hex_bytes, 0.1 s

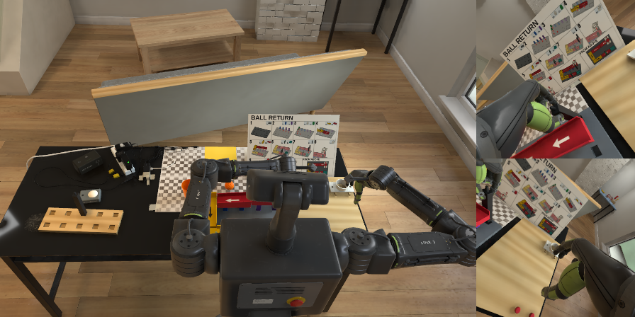R 489 1025 850, 0 100 -2, -3 2 100, 72, tips 15 3 125, 24 91 125, 6 90 125, -10 40 66, -21 39 60. L 224 1087 954, 0 100 1, 4 1 -100, 6, tips 15 -33 124, 15 -63 125, 6 -45 62, -10 -42 56, -22 -42 51. Base. Camera 1247, 3 71 70, 100 -5 0

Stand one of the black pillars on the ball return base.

8008008008008008003E080080080080080080080080080080080080080080080080580580F80D7FE7F2FFF800800800800800800800800800800800800800800800800800800
